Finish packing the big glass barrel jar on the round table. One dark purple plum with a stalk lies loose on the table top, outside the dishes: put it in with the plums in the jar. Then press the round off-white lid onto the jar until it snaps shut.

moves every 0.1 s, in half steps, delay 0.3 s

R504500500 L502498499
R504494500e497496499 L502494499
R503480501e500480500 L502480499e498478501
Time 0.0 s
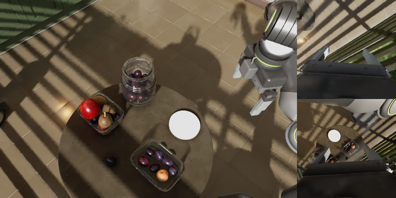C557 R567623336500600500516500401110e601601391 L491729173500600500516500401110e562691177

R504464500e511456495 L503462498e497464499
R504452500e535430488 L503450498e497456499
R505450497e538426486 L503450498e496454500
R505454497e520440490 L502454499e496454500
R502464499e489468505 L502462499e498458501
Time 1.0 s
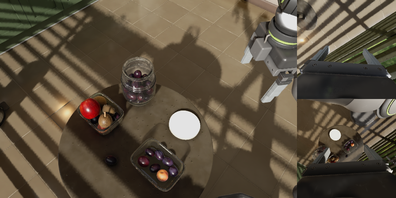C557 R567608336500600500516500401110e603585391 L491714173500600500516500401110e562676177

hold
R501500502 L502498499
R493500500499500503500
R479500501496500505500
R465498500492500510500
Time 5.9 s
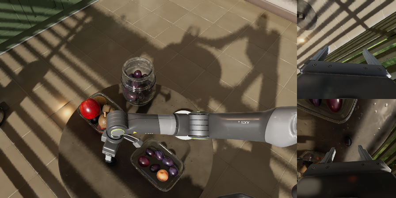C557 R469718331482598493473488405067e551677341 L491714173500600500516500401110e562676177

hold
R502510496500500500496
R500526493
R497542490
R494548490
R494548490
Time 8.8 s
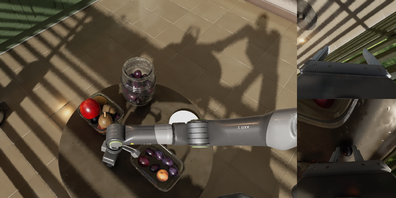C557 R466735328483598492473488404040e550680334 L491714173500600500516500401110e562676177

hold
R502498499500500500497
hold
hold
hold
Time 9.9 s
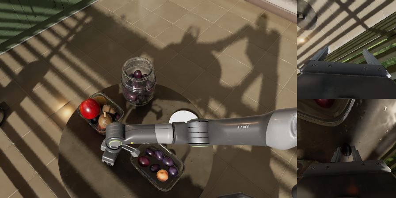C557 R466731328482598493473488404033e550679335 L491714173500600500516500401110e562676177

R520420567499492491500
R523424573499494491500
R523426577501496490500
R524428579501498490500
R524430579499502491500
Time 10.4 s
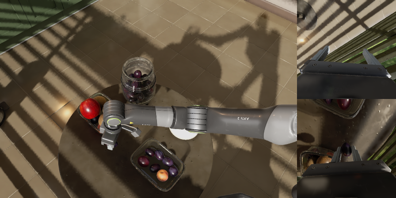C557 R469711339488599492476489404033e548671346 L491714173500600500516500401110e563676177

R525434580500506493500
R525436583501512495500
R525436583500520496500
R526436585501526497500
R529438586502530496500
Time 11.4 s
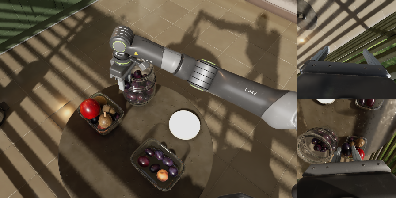C557 R481676386498600494451494413033e551643372 L491714173500600500516500401110e563676177

R535490565506528499500
R526502547506520499500
R519512531504514500500
R510520513
R507524500
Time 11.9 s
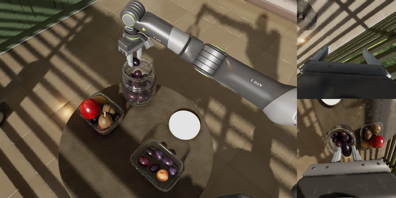C557 R490669408500600498427499432033e555634378 L491714173500600500516500401110e562676177

R504516495
hold
hold
hold
hold
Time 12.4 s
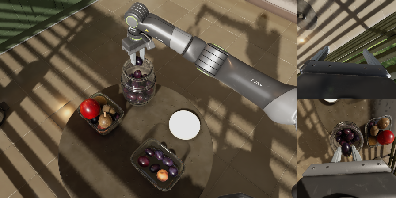C557 R492674412500600500422500437033e557636379 L491714173500600500516500401110e562676177

hold
R505498497
R507498496
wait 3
R503510498
R505526497
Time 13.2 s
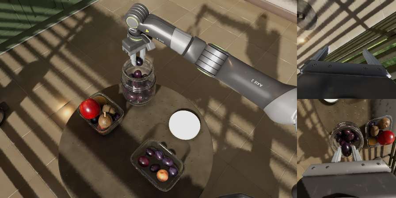C557 R493674412500600500423500437033e557636380 L491714173500600500516500401110e562676177

R508544498
R508556498
R508560498
R508558498
R508550498
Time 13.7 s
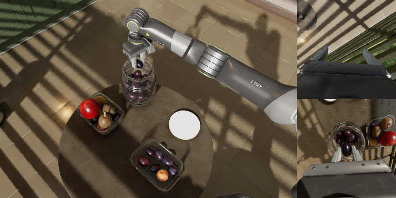C557 R493680412500600500423500437033e558639380 L491714173500600500516500401110e562676177

R505540497
R505528497
R503520498
R503510498
hold
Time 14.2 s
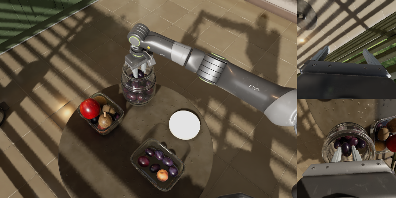C557 R494695412500600500423500437033e560645378 L491714173500600500516500401110e562676177

hold
hold
hold
R503498498500500500514
hold
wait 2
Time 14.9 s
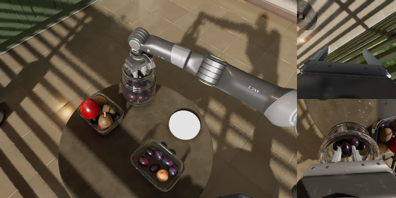C557 R494699412500600500423500437033e560647378 L491714173500600500516500401110e562676177

hold
hold
R505486497
R505468497
R505446497
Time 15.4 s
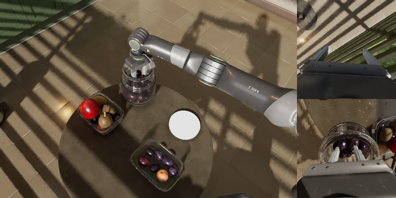C557 R494699412500600500423500437047e559647378 L491714173500600500516500401110e562676177

R502424496
R503418498
R505430497
R509446495
R512458488497502499500
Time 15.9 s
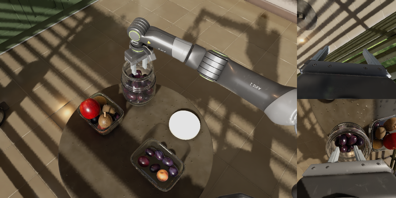C557 R494686412500600500423500437047e560643379 L491714173500600500516500401110e562676177

R523466479497504499500
R536476467496506498500
R554490453493510497500
R567504441493514497500
R576520436496518493500
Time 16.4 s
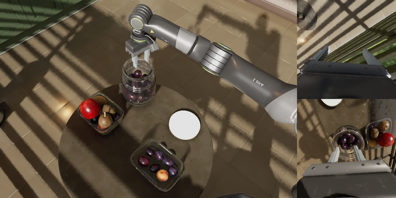C557 R497674409500600499421500438047e562637382 L491714173500600500516500401110e562676177

R578538432498522492500
R577554434500526493500
R576564440501530495500
R573568444502534496500
R570570446503534498500
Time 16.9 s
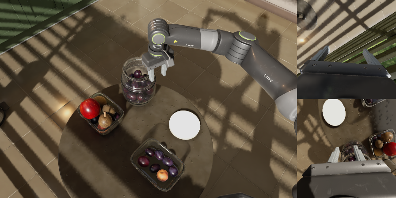C557 R515679393505600496413503452047e583634393 L491714173500600500516500401110e562676177

R569572449505534501500
R569572451505534504500
R565568456504532507500
R557566463502528508500
R542558472501522506500
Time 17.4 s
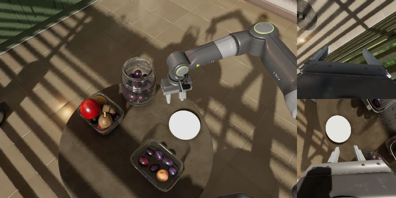C557 R534699378506600499402506481047e599629397 L491714173500600500516500401110e562676177

R526550482500514504500
R514544492499506503500
R507538496
R502524499
R502508499
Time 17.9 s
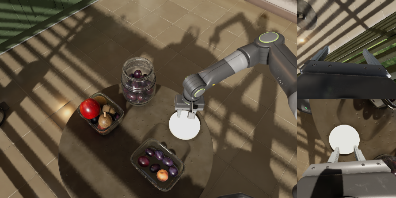C557 R545716371500600500400500501047e609638397 L491714173500600500516500401110e562676177

hold
hold
R503498501
R503502501
R502514499
R502530499
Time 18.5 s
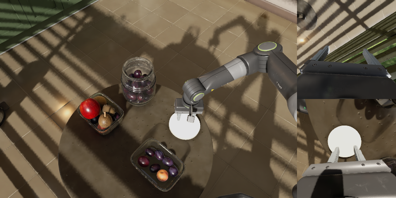C557 R545720370500600500400500502047e612647395 L491714173500600500516500401110e562676177

R500544500
R500550500
R502542499
R503530498
R511518503
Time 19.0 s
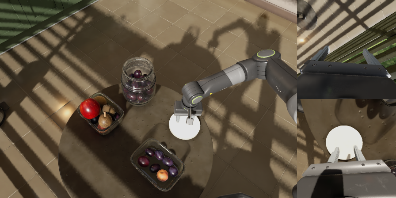C557 R545727371500600500400500502047e613655391 L491714173500600500516500401110e562676177

R521508508
R537502515
R552502520
R558502523
R558502523
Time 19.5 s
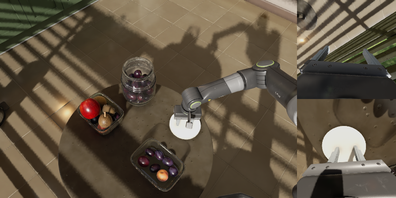C557 R546734371500600500400500501047e616662388 L491714173500600500516500401110e562676177

R549502519
R537502515
R521502508
hold
hold
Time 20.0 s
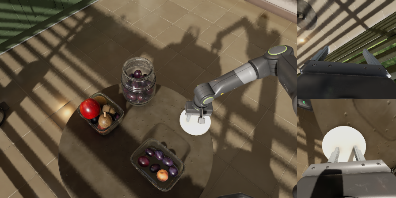C557 R559734377500600500400500501047e624648393 L491714173500600500516500401110e562676177

R505484501500500500492
R505466501
R503458498499506498500
R505460497498514497500
R507470496495522496500
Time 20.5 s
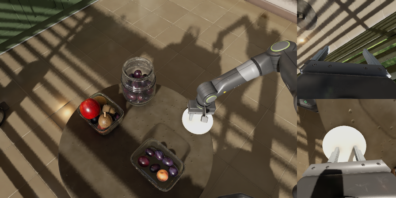C557 R561734378500600500400500501047e624644395 L491714173500600500516500401110e562676177

R510480497492528495500
R510486497491534494500
R510490497490536492500
R511492495490534492500
R511494495490534492500
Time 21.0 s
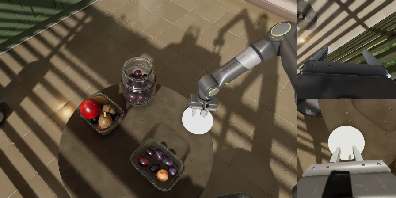C557 R563725378503600496401504517039e618627398 L491714173500600500516500401110e562676177

R512496497490534492500
R514496496489534490500
R513496494491534489500
R511496495491534489500
R511498495491534489500
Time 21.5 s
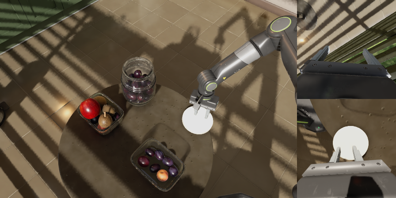C557 R565724377508599485413514547039e616623399 L491714173500600500516500401110e562676177

R511498495491534489500
R511498495489534490500
R512498497489532490500
R514498496490532487500
R513498494490532487500
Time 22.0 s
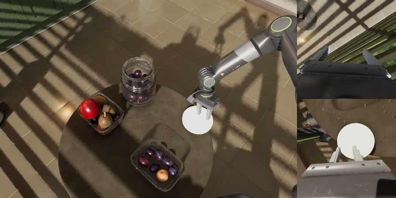C557 R567723376511596473435528571039e617623399 L491714173500600500516500401110e562676177

R511498495490532487500
R511498495488532488500
R511498495488534488500
R513498494489532486500
R512498497489532486500
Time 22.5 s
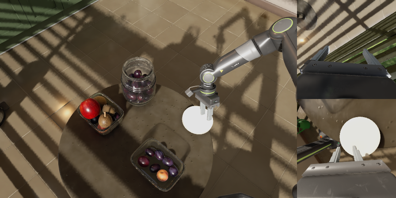C557 R570724375512591460463542583039e619625398 L491714173500600500516500401110e562676177

R511498495487532487500
R512498497487530487500
R512498497487530487500
R511498495487532487500
R511498495486532485500
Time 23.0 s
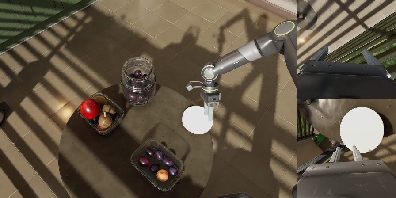C557 R573724374508585448493553585039e622628398 L491714173500600500516500401110e562676177

R511498495486530485500
R511498495486530485500
R512498497486530485500
R512498497485530486500
R511498498485530486500
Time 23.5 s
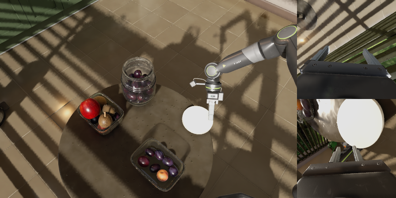C557 R575724374501576435528563573039e626631397 L491714173500600500516500401110e562676177

R510498497483528484500
R510498497483528484500
R508498498483530484500
R511498498483528484500
R511498498483528484500
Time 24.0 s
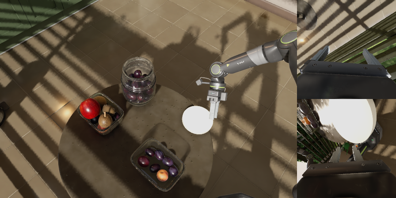C557 R578724373493567426553565554039e631636396 L491714173500600500516500401110e562676177

R511498498483528484500
R509498499483528484500
R509498499482528485500
R510498501481528484500
R512498500481526484500
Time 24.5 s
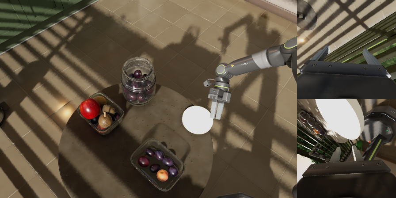C557 R580724373479555419576561523039e636640393 L491714173500600500516500401110e562676177

R510498501481526484500
R509500499481526484500
R509500499479526485500
R510498501479526485500
R508498502479526485500
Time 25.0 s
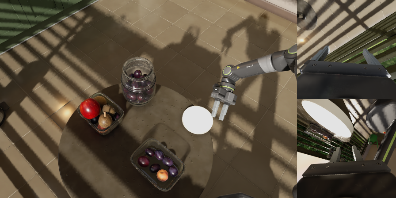C557 R582724374466544417586550491039e641644391 L491714173500600500516500401110e562676177

R508500502479524485500
R508500502479524485500
R507500503479524485500
R508500502476524484500
R508500502476524484500
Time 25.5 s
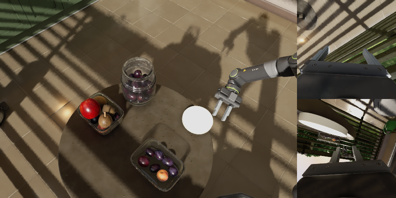C557 R584724374452534419587531461039e646649387 L491714173500600500516500401110e562676177

R508502502476522484500
R507502503476522487500
R507502503476522487500
R508502505475522485500
R508502505476520484500
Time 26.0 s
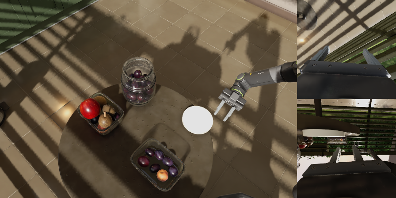C557 R586725375439526425578507438039e650652384 L491714173500600500516500401110e562676177

R505500501485512490500
hold
hold
hold
hold
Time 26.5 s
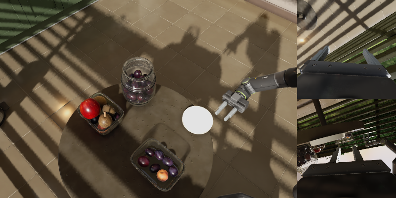C557 R587725377429519432566484426039e653655380 L491714173500600500516500401110e562676177

hold
R500500500
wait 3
R503500501490510495500
R504502502477518488500
R505504504473520486500
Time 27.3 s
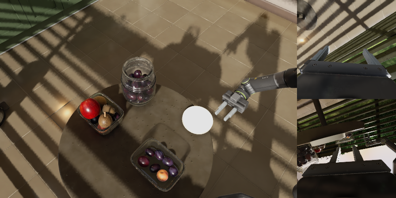C557 R587726377428519433565483426039e653656380 L491714173500600500516500401110e562676177

R505504504473520486500
R505504504471520487500
R503506505471518487500
R502506503471518487500
R502506503471518487500
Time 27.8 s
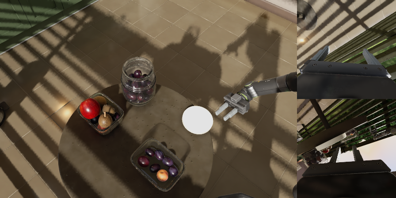C557 R587726378422515439553466423039e656658377 L491714173500600500516500401110e562676177

R502508503469518488500
R500508504469516488500
R499506503469516488500
R499506503469516491500
R500508504469516491500
